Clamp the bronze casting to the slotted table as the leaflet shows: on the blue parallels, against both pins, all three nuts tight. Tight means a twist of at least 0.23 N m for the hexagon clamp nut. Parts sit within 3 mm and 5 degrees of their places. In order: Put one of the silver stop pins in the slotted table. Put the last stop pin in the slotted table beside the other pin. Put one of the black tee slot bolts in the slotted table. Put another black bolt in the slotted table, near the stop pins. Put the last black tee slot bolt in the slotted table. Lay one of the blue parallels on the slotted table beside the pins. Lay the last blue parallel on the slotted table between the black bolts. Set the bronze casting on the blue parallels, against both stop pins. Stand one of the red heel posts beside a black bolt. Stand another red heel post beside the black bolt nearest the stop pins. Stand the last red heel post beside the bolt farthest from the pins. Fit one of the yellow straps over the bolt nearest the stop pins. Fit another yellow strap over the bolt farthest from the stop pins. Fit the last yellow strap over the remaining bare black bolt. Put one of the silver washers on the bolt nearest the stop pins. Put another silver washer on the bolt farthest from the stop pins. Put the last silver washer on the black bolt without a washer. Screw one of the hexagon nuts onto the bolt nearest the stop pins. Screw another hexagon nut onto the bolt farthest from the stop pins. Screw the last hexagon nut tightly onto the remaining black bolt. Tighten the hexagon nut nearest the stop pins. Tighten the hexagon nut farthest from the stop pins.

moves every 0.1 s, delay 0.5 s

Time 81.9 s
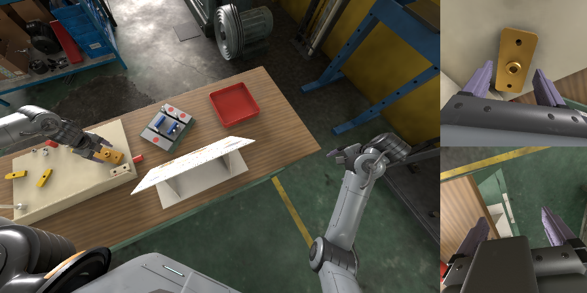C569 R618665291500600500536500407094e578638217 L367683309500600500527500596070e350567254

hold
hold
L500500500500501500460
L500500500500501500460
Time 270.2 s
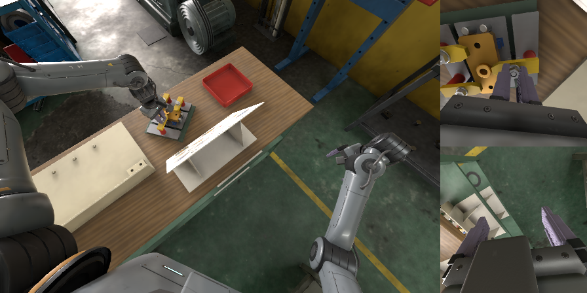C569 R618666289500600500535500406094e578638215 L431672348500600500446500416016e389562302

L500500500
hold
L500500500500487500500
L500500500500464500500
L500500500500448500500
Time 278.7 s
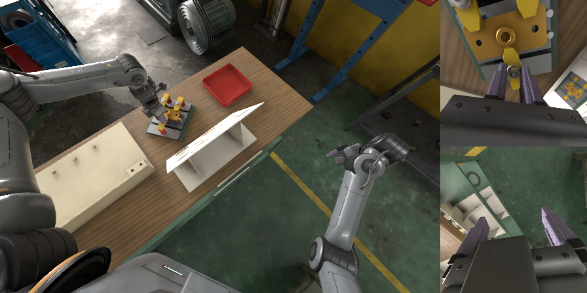C569 R618666289500600500535500406094e577639215 L431673348500600500578500437025e386569300

L500500500500443500500e499504499
L500500500500443500500
L500500500500443500500
L500501500500444500500
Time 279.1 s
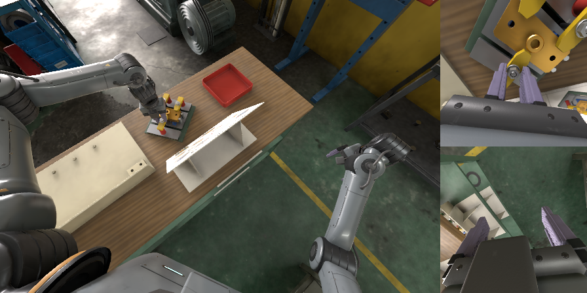C569 R618666289500600500535500406094e577638215 L431673348500600500596500529025e385571300

L500500500500444500500
L500500500500443500500e500502500
L500500500500443500500
L501500500500443499500
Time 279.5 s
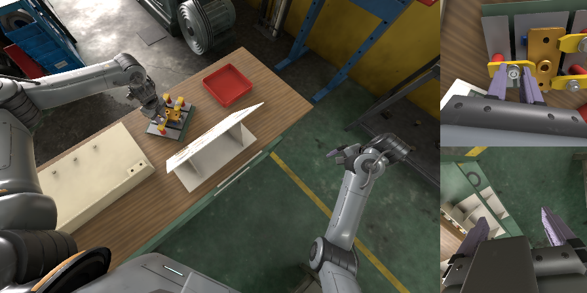C569 R618666289500600500535500406094e577638215 L431673348500600500549500587025e385574299

L500500500500443499500
L499500500500443500500
L500500500499447500500
L500500500500468500500
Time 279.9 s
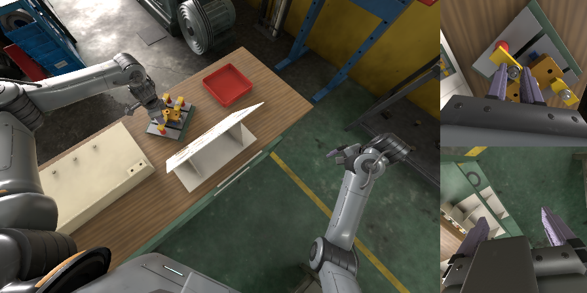C569 R618666289500600500535500406094e577638215 L431673348500600500455500589025e384576298

L500500500500489500500
hold
hold
L501500500500501500475
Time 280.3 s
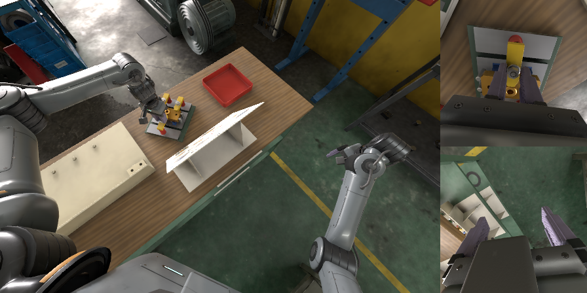C569 R618666289500600500535500406094e578638215 L431672348500600500403500523025e384579298

hold
hold
hold
hold
hold
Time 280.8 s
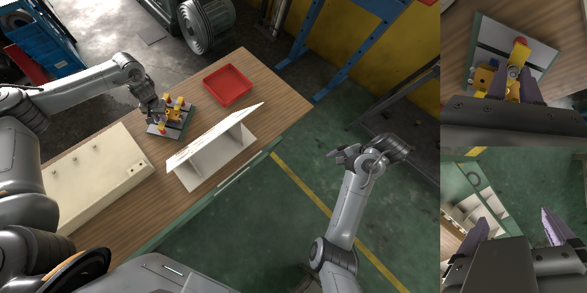C569 R618666289500600500535500406094e578638215 L431672348500600500400500504025e384580297

L500500500500504500500
L500500500500524500500e500493501
L500500500500545500500
L500500500500554500500
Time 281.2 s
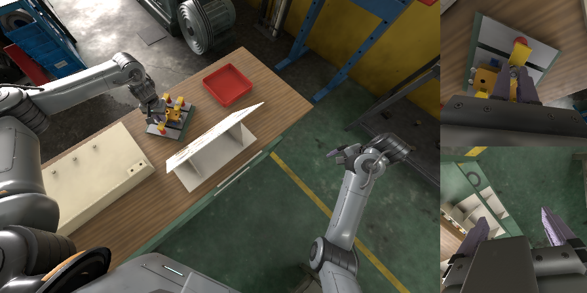C569 R618666289500600500535500406094e578638215 L431672348500600500400500505016e384580298

L500500500500557500500
L500500500500557500500
L501500500500557500500e501493501
L501500500500557500500
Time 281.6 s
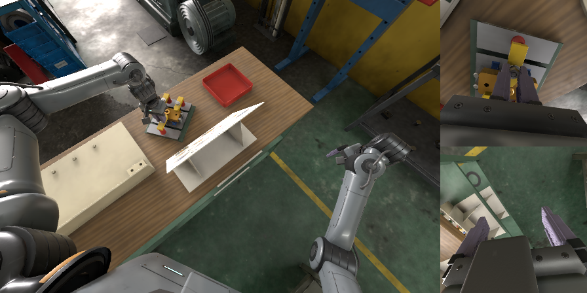C569 R618666289500600500535500406094e578638215 L431672348500600500405500530016e384579298

L500500500500557500500
L500500499500557500500
L500500499500557500500e500492500
L500500499500557500500
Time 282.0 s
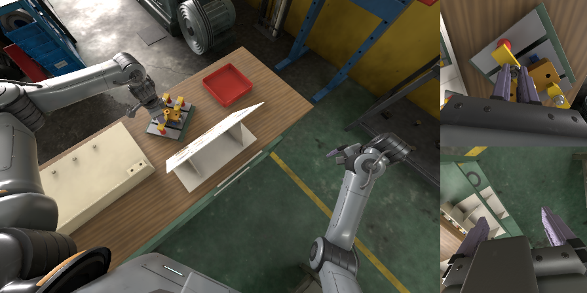C569 R618666289500600500535500406094e578638215 L431672348500600500461500592016e384577298

L500500500500557500500
L500500500500557500500
L500500499500556500500e502493503
L500500499500557500500
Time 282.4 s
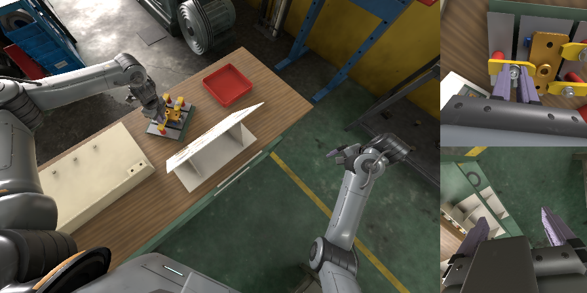C569 R618666289500600500535500406094e577639215 L431673347500600500546500589016e385575299

L499500499499557500500
L499500500499557500500
L499500500500557500500e502492502
L499500499500557500500
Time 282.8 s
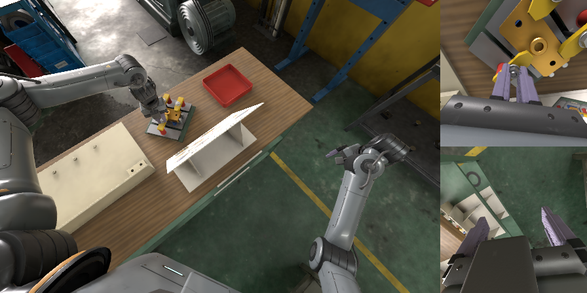C569 R618666289500600500535500406094e577639215 L431673348500600500597500522016e385573299

L499500500500556501500
L500500500500556501500e505491503
L500500500499557500500
L500500500499557500500
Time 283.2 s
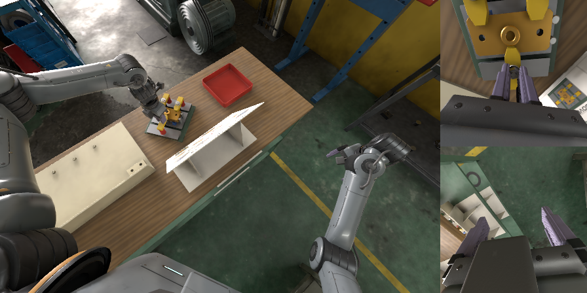C569 R618666289500600500535500406094e578638215 L431673348500600500580500440016e386569300

L500500500500553500500
L500500499500533500500
L500500499500511500500
hold
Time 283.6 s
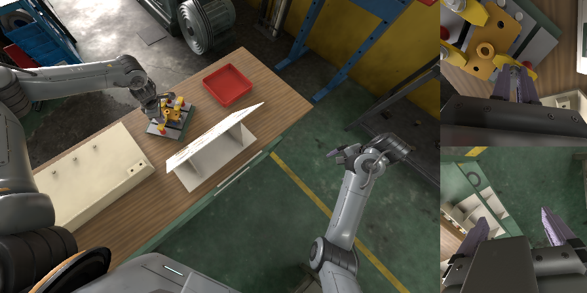C569 R618666289500600500535500406094e578638215 L431673348500600501505501400016e387565301

L500500500
L500500500499500500510
L500500500500500500509
hold
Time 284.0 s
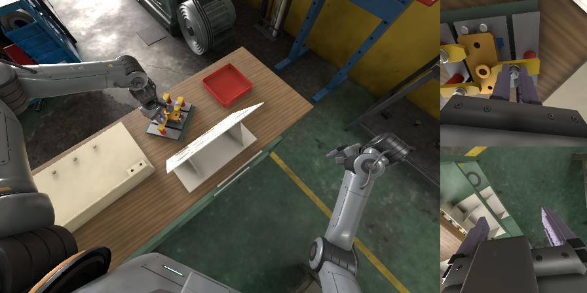C569 R618666289500600500535500406094e577639215 L431673348500600500446501416016e388563302

hold
L500500500499496500500
L500500500499476500500
L500500500500454500500e497503499
L500500499500445500500
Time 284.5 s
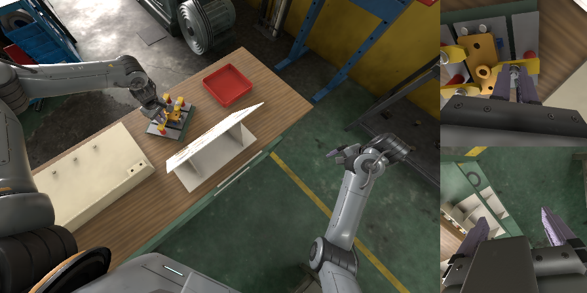C569 R618666289500600500535500406094e577639215 L431673348500600500446500416016e388563302

L500500500500443500500
L500500500500443500500
L500500500500443500500
L500500500500443500500
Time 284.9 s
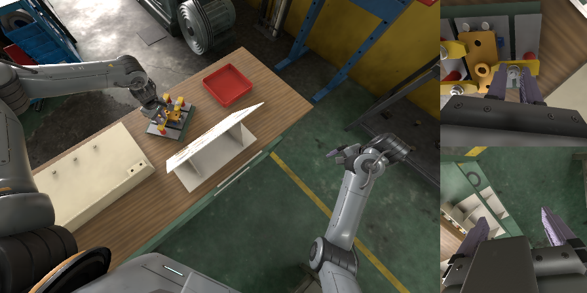C569 R618666289500600500535500406094e577639215 L431673348500600500460500408025e388564302

L500500500500443500500e498506499
L500500500500444500500
L500500500500443500500
L500500500500443500500
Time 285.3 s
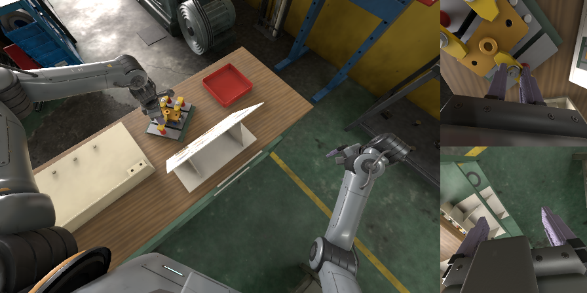C569 R618666289500600500535500406094e577639215 L431673347500600500544500410025e387567301

L500500500500443500500e500503500
L500500500500443500500
L500500501500444500500
L499501500499443500500
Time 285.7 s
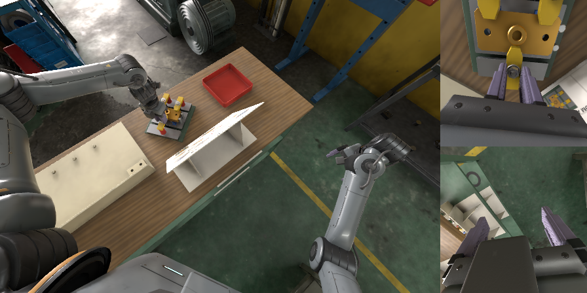C569 R618666289500600500535500406094e577639215 L431673347500600500597500475025e386570300

L500500499500443500500
L501500500500443500500
L500500500500443500500e500502500
L500500500500444500500
